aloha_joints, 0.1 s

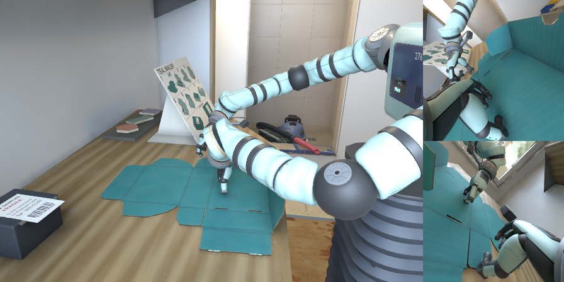R joints 53 50 -58 76 122 -38 -44, 570 -149 18, 15 27 -95, 46 83 31, 21, tips 18 18 88, 13 66 92, 6 36 63. L joints 54 26 -49 78 94 -73 -16, 498 10 -1, 0 0 -100, -14 99 0, 23, tips 13 -15 89, 14 -64 90, 5 -37 61. Torso joints 276. Base. Camera 446 764 416, 11 -93 -35, -99 -11 0
[0.936, 0.455, -0.849, 1.363, 1.636, -1.281, -0.284, 0.28, 0.013, -0.015, 0.089, 0.014, -0.064, 0.090, 0.005, -0.037, 0.061, 0.922, 0.869, -1.012, 1.333, 2.130, -0.666, -0.774, 0.26, 0.018, 0.018, 0.088, 0.013, 0.066, 0.092, 0.006, 0.036, 0.063, 0.276, 0.000, 0.000, 0.000]

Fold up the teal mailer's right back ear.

[0.924, 0.443, -0.848, 1.336, 1.633, -1.268, -0.316, 0.31, 0.013, -0.014, 0.090, 0.013, -0.065, 0.091, 0.005, -0.037, 0.061, 0.930, 0.872, -1.015, 1.336, 2.128, -0.667, -0.762, 0.31, 0.014, 0.014, 0.091, 0.013, 0.065, 0.092, 0.006, 0.036, 0.063, 0.275, 0.000, 0.000, -0.001]
